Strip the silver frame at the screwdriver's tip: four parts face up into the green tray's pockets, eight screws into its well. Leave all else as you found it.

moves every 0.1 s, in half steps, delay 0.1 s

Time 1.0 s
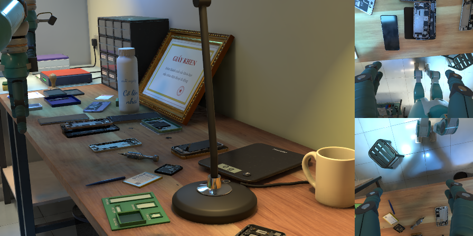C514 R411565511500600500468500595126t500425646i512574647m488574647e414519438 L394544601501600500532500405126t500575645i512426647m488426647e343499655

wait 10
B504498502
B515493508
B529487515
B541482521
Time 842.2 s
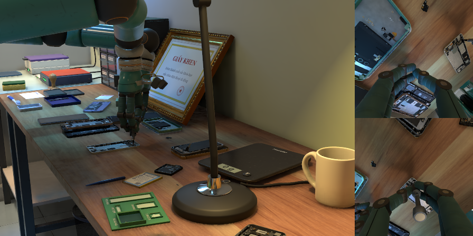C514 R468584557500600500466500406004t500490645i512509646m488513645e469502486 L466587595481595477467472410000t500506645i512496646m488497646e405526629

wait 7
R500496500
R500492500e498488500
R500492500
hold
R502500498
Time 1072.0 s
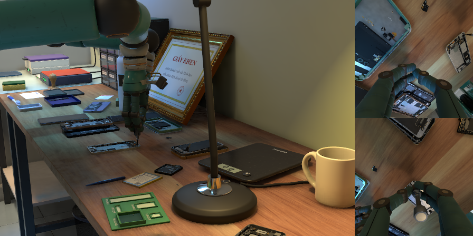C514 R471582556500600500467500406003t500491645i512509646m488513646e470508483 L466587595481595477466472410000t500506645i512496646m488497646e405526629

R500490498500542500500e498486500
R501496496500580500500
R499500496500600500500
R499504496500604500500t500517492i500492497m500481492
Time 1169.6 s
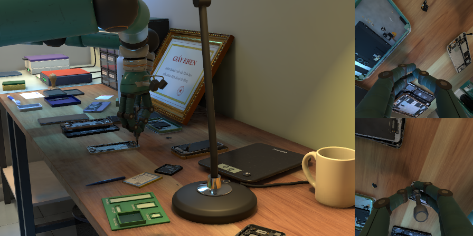C514 R471584554500600500445500417003t500491645i512508646m488513645e470505482 L466587595481595477466472410000t500506645i512496646m488497646e405526629

R500506500500448500500
hold
hold
hold
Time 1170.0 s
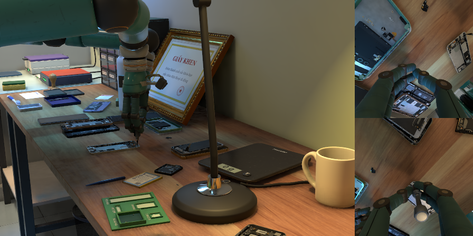C514 R471584555500600500465500406003t500491645i512508646m488513645e470505482 L466587595481595477467472410000t500506645i512496646m488497646e405526628

hold
hold
hold
hold
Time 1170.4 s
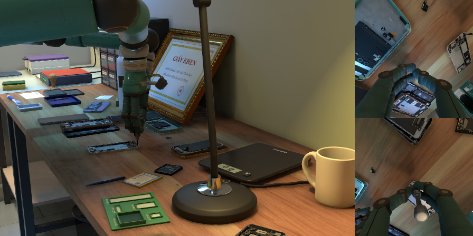C514 R471584555500600500465500406003t500491645i512508646m488513645e470505482 L466587595481595477466472410000t500506645i512496646m488497646e405526628

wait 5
R500502498
R500498498
R498498500
Rt500515493i500493497m500483493
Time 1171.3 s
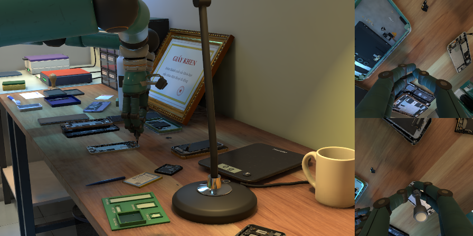C514 R471583554500600500465500406003t500491645i512508646m488513645e470505482 L466587595481595477467472410000t500506645i512496646m488497646e405526628

R498502502t500514493i500494497m500484493
R500504500
hold
R500506498
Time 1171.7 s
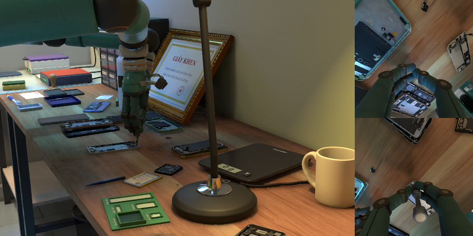C514 R471583555500600500465500406004t500490645i512509646m488513646e470505482 L466587595481595477466472410000t500506645i512496646m488497646e405526628

R500506500t500517492i500492496m500482492
Rt500519490i500490495m500480491
Rt500521489i500488495m500479491
Rm500479490
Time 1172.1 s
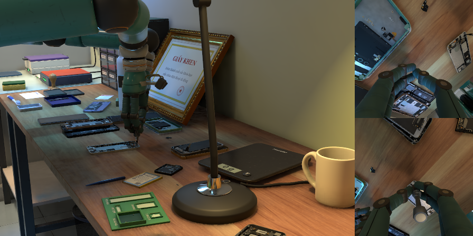C514 R471584555500600500465500406003t500491645i512509646m488513645e470506482 L466587595481595477467472410000t500506645i512496646m488497646e405526628

Ri500489495
hold
hold
hold
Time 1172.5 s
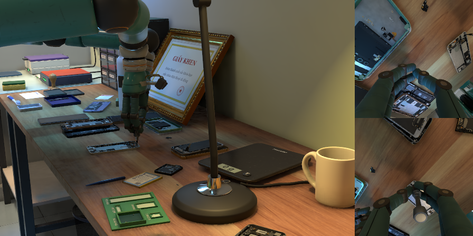C514 R471584555500600500465500406003t500491645i512509646m488513645e470506482 L466587595481595477467472410000t500506645i512496646m488497646e405526628

hold
hold
hold
hold
hold
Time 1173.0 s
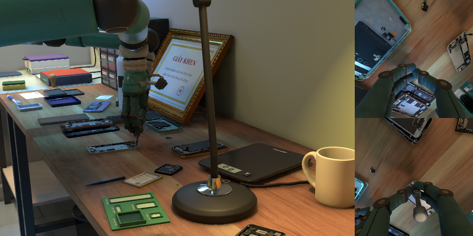C514 R471584555500600500465500406003t500491645i512509646m488513645e470506482 L466587595481595477466472410000t500506645i512496646m488497646e405526628

hold
R500500498
R500494498
hold
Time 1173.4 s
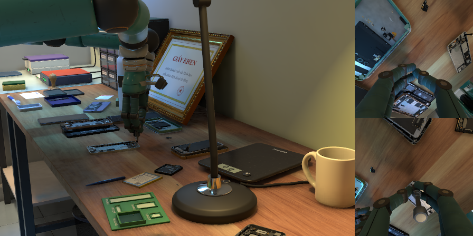C514 R471583554500600500465500406003t500491645i512509646m488513645e470505482 L466587595481595477467472410000t500506645i512496646m488497646e405526628

Rt500515492i500493497m500483493
Rt500514493i500494497m500484493
R502500498
R502502498
hold
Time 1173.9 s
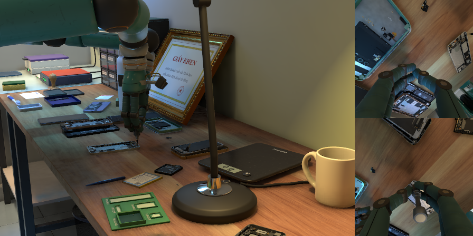C514 R471583554500600500465500406004t500490645i512509646m488513646e470505482 L466587595481595477466472410000t500506645i512496646m488497646e405526628

R500504500
R500504500
R500504500
R500504500
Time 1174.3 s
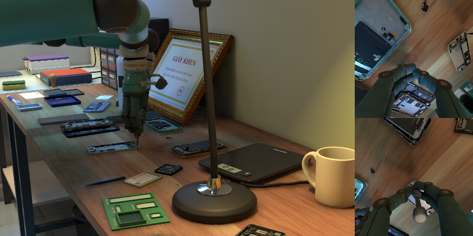C514 R471583554500600500465500406004t500490645i512509646m488513645e470506482 L466587595481595477467472410000t500506645i512496646m488497646e405526628

hold
R500504500t500517492i500492497m500482492
Rt500519490i500490496m500480491
Rt500521488i500489495m500479490
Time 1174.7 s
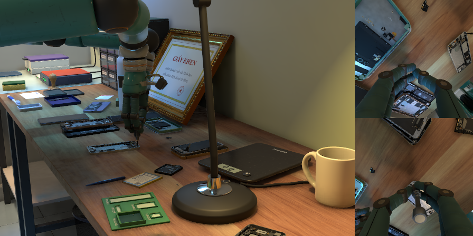C514 R471584554500600500465500406003t500491645i512509645m488513645e470506482 L466587595481595477467472410000t500506645i512496646m488497646e405526628

Rt500521489
hold
hold
hold
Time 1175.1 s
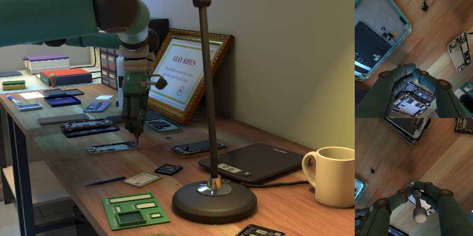C514 R471584554500600500465500406003t500491645i512509645m488513645e470506482 L466587595481595477467472410000t500506645i512496646m488497646e405526628

hold
hold
hold
hold
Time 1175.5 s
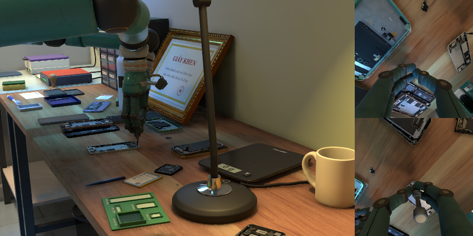C514 R471584554500600500465500406003t500491645i512509645m488513645e470506482 L466587595481595477466472410000t500506645i512496646m488497646e405526628

hold
hold
R500500500
R500498500
hold
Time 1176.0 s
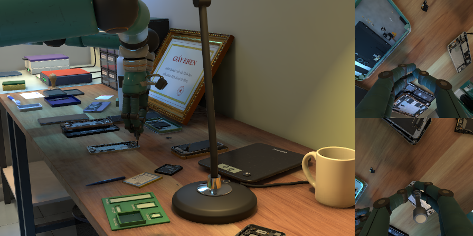C514 R471584554500600500465500406003t500491645i512509645m488513645e470506482 L466587595481595477466472410000t500506645i512496646m488497646e405526628

Rt500515493i500494498m500482493
R498500500t500514493i500495498m500483493
R498502500
R500504500i500494498
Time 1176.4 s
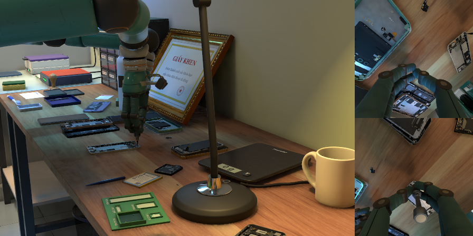C514 R471583554500600500465500406004t500490645i512509646m488513646e470506482 L466587595481595477466472410000t500506645i512496646m488497646e405526628

hold
R500504500t500515492i500493497m500482492
Rt500518491i500491496m500480491
Rt500520490i500490496m500479490
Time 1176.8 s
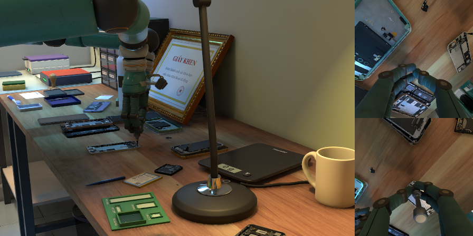C514 R471584554500600500465500406004t500491645i512509646m488513646e470506482 L466587595481595477466472410000t500506645i512496646m488497646e405526628

Rt500521489i500489496m500478490
hold
hold
hold
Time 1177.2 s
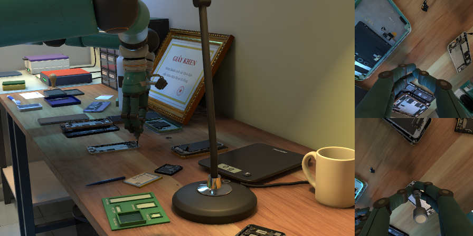C514 R471584554500600500465500406003t500491645i512509646m488513646e470506482 L466587595481595477467472410000t500506645i512496646m488497646e405526628

hold
hold
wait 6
R500502498
hold
